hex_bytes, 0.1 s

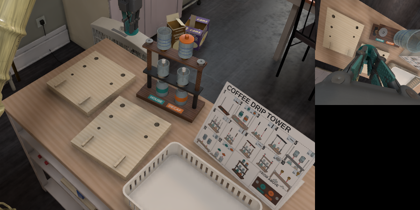R -93 819 1160, 0 100 0, 84 0 -54, 11. Base. Camera 2089, 1 75 67, 100 -2 0

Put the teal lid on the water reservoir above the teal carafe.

88F8DE7247F280F7E3F14800800800
